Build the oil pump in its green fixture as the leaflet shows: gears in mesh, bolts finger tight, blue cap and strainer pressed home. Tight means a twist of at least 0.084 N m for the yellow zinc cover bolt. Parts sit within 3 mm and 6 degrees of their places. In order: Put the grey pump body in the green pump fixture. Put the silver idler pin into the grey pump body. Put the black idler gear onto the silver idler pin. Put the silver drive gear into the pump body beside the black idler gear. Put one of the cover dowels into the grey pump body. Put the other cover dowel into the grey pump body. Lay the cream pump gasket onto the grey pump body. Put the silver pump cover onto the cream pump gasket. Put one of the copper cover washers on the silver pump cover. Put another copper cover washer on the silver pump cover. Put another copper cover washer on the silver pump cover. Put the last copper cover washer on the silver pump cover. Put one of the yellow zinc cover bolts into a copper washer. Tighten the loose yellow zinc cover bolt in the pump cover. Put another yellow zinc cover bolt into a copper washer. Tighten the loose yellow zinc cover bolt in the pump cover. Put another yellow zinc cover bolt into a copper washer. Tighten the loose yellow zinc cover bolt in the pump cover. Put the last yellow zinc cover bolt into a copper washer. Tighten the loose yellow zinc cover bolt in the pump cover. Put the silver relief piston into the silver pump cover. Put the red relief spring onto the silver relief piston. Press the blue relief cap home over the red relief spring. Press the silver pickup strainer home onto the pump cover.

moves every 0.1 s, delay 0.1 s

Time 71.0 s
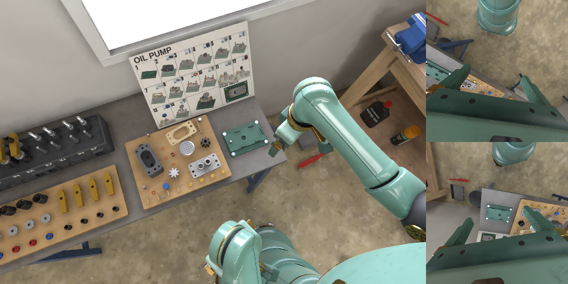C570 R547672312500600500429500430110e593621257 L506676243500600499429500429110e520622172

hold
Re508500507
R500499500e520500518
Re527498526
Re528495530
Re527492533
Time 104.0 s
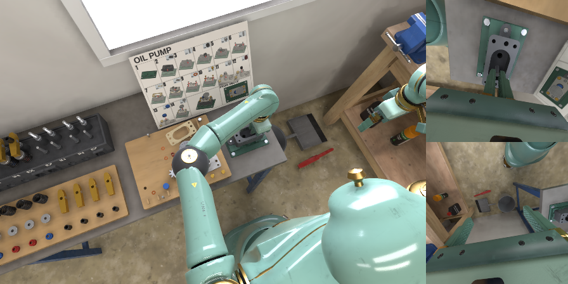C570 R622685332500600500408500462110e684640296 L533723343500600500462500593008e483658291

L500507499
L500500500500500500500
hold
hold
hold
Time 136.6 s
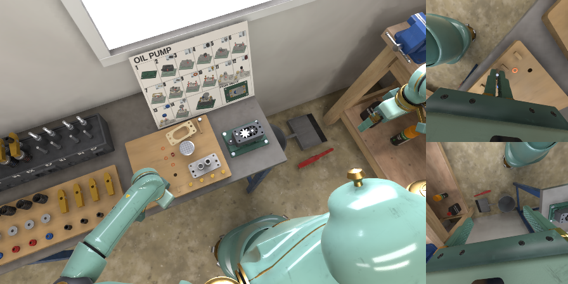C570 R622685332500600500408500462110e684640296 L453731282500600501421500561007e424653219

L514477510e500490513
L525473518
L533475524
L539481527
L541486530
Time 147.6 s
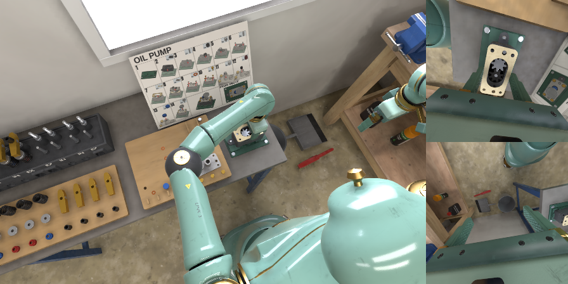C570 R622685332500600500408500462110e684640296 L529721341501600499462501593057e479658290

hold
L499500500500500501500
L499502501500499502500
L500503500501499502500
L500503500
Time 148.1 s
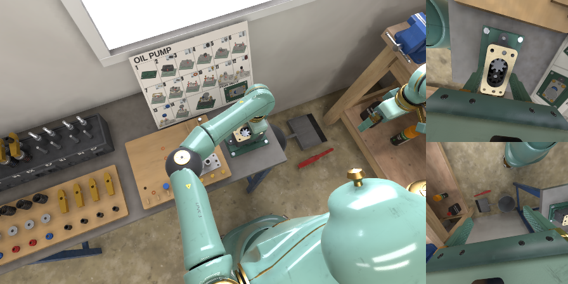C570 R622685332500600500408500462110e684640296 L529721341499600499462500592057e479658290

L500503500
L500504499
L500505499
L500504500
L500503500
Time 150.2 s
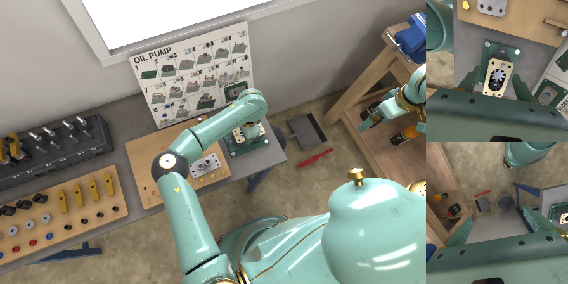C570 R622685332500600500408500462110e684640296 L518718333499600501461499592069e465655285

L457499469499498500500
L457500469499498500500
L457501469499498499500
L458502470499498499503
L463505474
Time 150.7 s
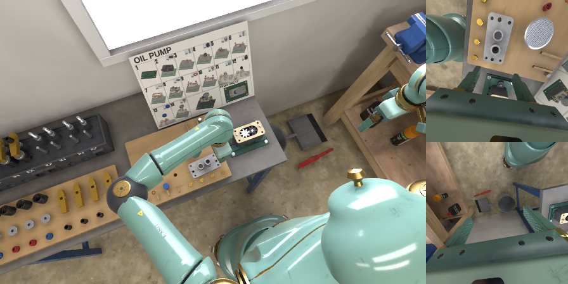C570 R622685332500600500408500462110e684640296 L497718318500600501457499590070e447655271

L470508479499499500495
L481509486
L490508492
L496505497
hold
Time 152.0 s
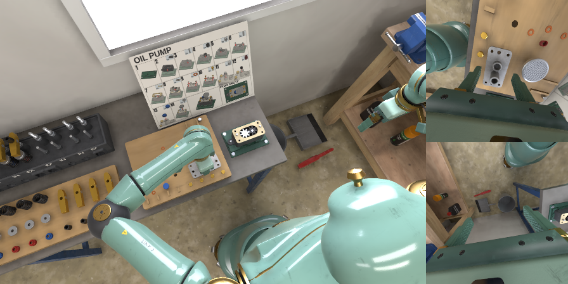C570 R622685332500600500408500462110e684640296 L486725310500600500456500590067e437658258

L500519499
L500516500
L500511500
L500507500
hold
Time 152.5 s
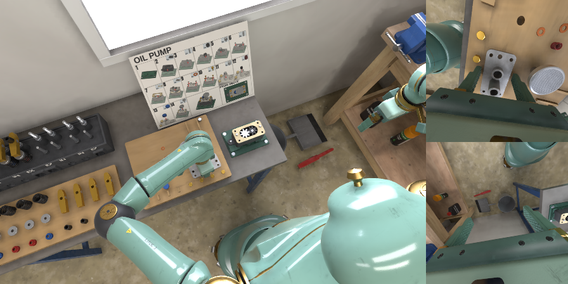C570 R622685332500600500408500462110e684640296 L486734310500600500455500589067e439663258

hold
L500499499500500500482
hold
hold
hold
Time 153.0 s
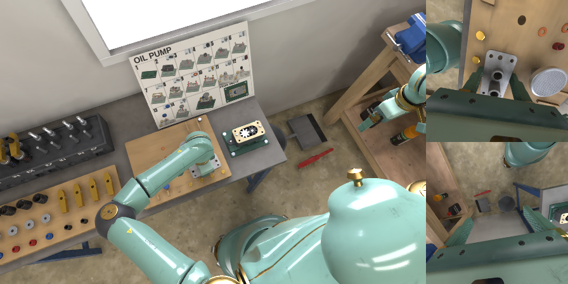C570 R622685332500600500408500462110e684640296 L486735310500600500455500590058e439664258

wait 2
L501493500500501500500
L503485502500505500500
L509477506500518500500
L516473510500531500500
L520475513500539500500
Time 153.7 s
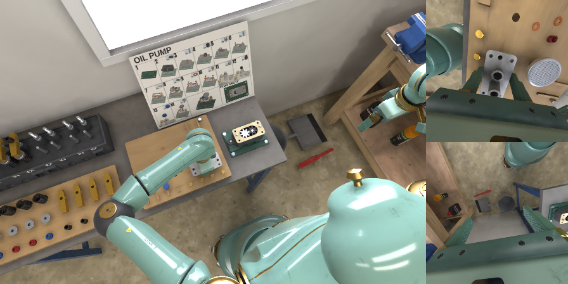C570 R622685332500600500408500462110e684640296 L488729311500600500467500594058e439661260

L521482514500542500500
L522486515500544500500
L522488515500544500500
L522490514500543500500
L522492514501544499500
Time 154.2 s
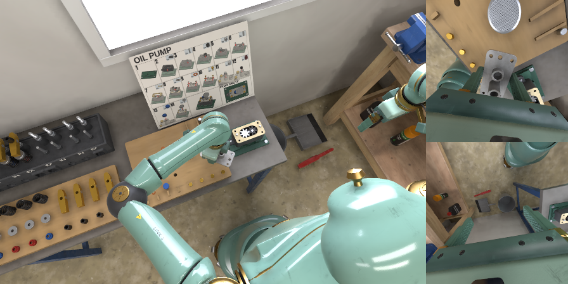C570 R622685332500600500408500462110e684640296 L499720319500600499543501590058e447659270

L521493515501544499500
L521494514500543500500
L522495514500544500500
L522496514501543500500
L522497515501544500500
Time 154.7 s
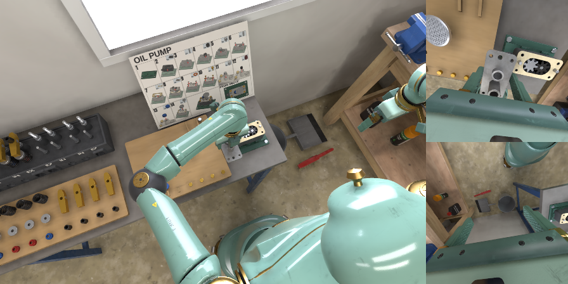C570 R622685332500600500408500462110e684640296 L510717327500600499596500530058e458662279

L522497514501544500500
L522498514500544499500
L521499514500543499500
L521501515501544500500
L521502514501543500500
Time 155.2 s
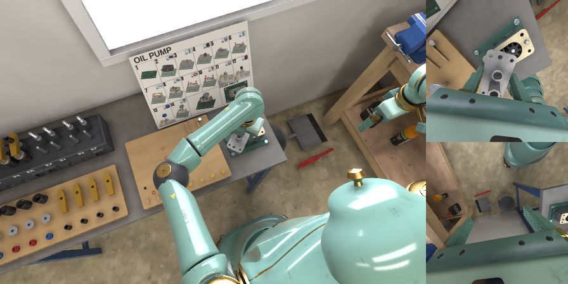C570 R622685332500600500408500462110e684640296 L522716336501600499586499450058e471666285

L519503512501537500500
L515504510501530500500
L509506506500520500500
L504506503500510500500
L502504501
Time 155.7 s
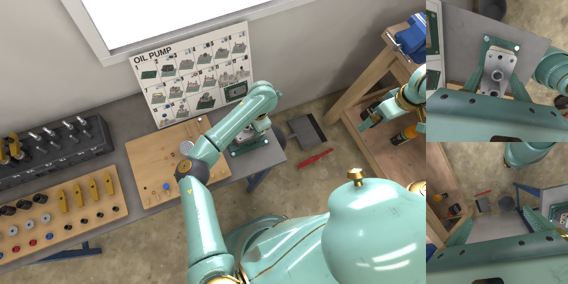C570 R622685332500600500408500462110e684640296 L531719342500600499541499409058e483670288

L501501500501501500500
L500499499
hold
hold
L499500500
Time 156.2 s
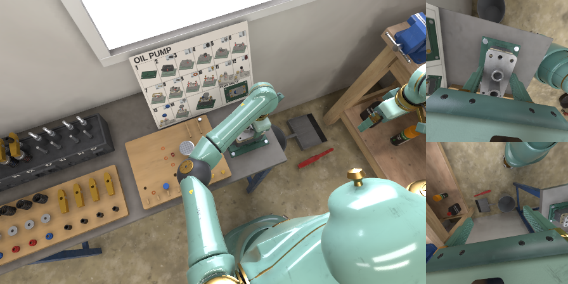C570 R622685332500600500408500462110e684640296 L531720342500600500538500407058e484671288

L499502500
L499503500
L499503500
L500504499
L500505499
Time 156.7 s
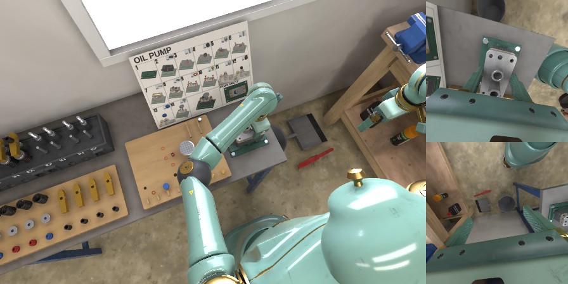C570 R622685332500600500408500462110e684640296 L531721342500600500538500407058e484672287

L500505500
L500503500
hold
L500500500
hold
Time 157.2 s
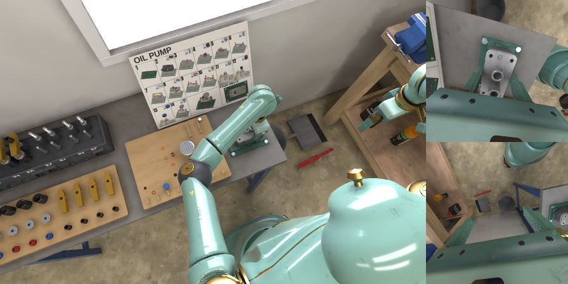C570 R622685332500600500408500462110e684640296 L531724342500600500538500407058e485673287

hold
L500500500500500500514
L500500500500500500508
hold
hold
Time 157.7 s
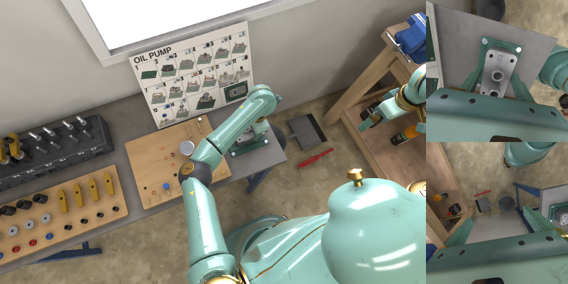C570 R622685332500600500408500462110e684640296 L531724342500600500538499408066e485673287

L500499499
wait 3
L499492500
L497484499500499500500
L486476494500494500500
L473473489500489500487
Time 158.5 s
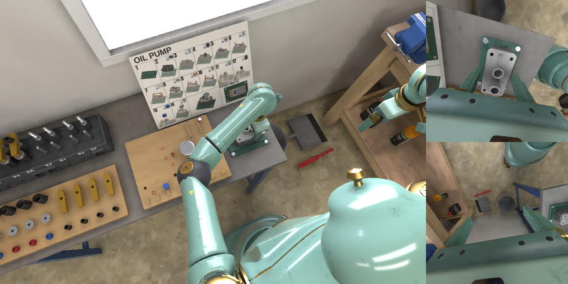C570 R622685332500600500408500462110e684640296 L531720342500600500538500408066e484672287

L461477484500484500500
L454485481499481500486
L451491480499480500500
L451496480499480500488
L449500480499479500500
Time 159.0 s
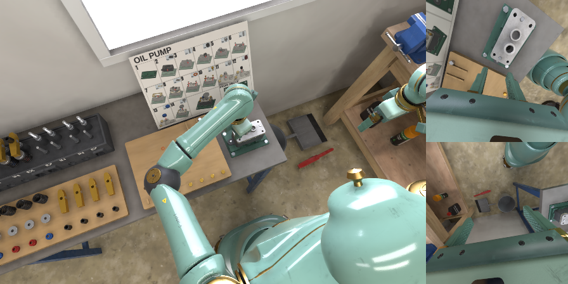C570 R622685332500600500408500462110e684640296 L510710334500600501563500423040e462665280

L449504480499479500493
L450507480499479500500
L450509480499479500500
L452513480500480500500
L453517481500481500500
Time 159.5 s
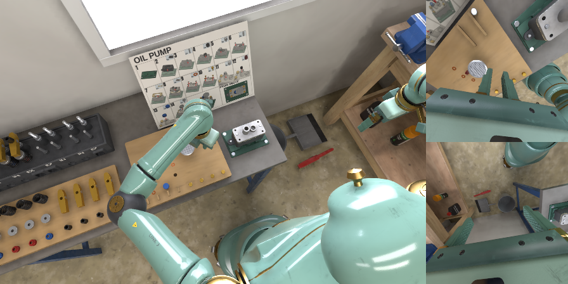C570 R622685332500600500408500462110e684640296 L484713323501600500588500453022e443664263

L456522482499482500500
L460526483499483500500
L468529487500487500500
L479528491500492501500
L489522495500496501500
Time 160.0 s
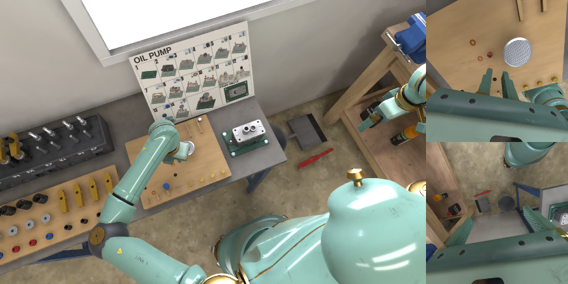C570 R622685332500600500408500462110e684640296 L461725314501600500598499483022e434669247

L495515498
hold
L500501500500500500500
hold
hold
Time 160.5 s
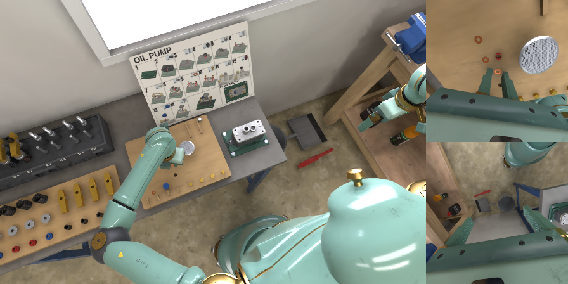C570 R622685332500600500408500462110e684640296 L458732312500600500599500486022e434672244

L501502499
L502505499
L502506499
L500505499
L500504499
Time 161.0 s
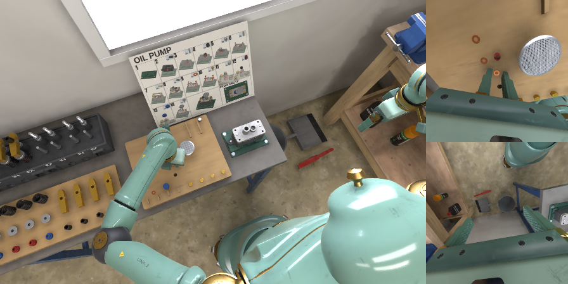C570 R622685332500600500408500462110e684640296 L459734312500600500599500486022e435673244

L500503500
hold
hold
L500501500500500500488
hold
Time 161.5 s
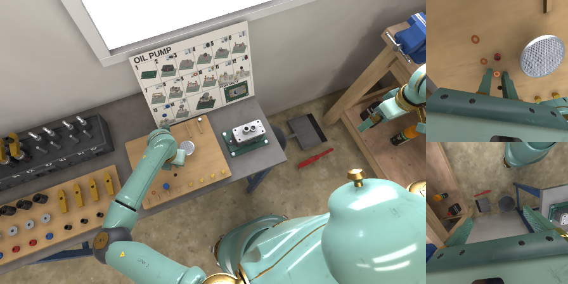C570 R622685332500600500408500462110e684640296 L459735312500600500599500486012e435674244

hold
hold
L500501499500500500497
L500501499500500500505
hold
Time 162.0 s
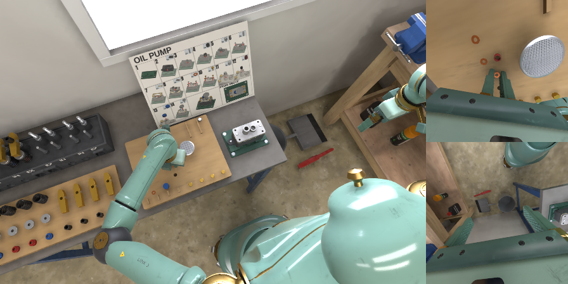C570 R622685332500600500408500462110e684640296 L459735312500600500599500486013e435674244

hold
L501493500
L503484501
L510471503
L519463505
L530462509500500500500
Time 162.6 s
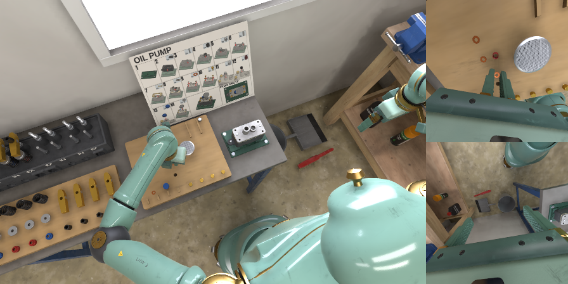C570 R622685332500600500408500462110e684640296 L462727313500600500599500487012e434669247

L538466512
L543473513
L546478514
L548484515
L550489515
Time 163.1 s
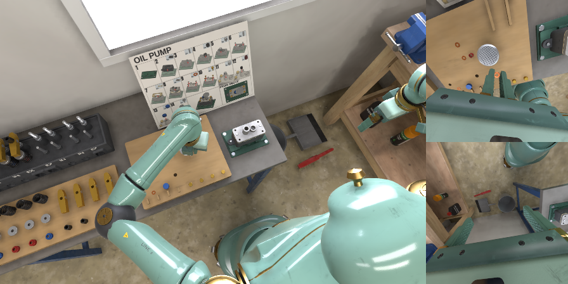C570 R622685332500600500408500462110e684640296 L481712319500600500599500486012e440663260

L551494515
L550499515
L550506515
L548512515
L538519511e533517515
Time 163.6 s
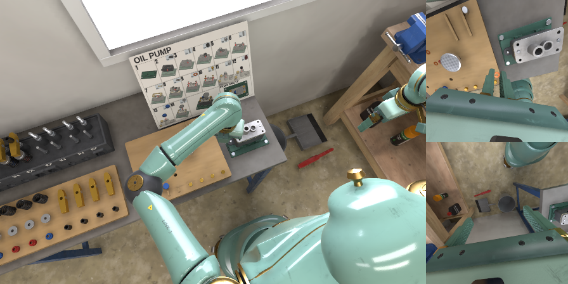C570 R622685332500600500408500462110e684640296 L508711328500600499599500486012e456660278

L526522508
L513519504
L505514501
L501508500
hold
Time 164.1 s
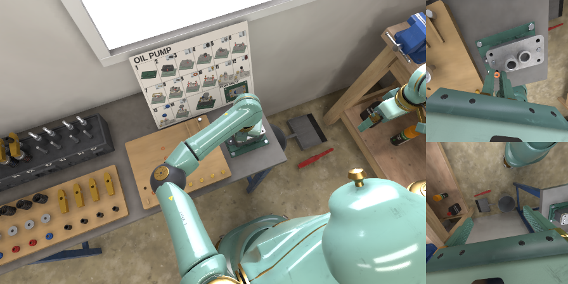C570 R622685332500600500408500462110e684640296 L520720332500600500599500486012e468668283

hold
L499500499
hold
L499501500
L499502501
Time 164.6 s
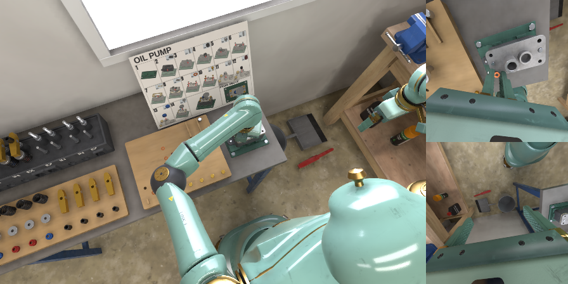C570 R622685332500600500408500462110e684640296 L520721332500600500599499486012e468668282

L500503501
L500502500
hold
hold
L500500500
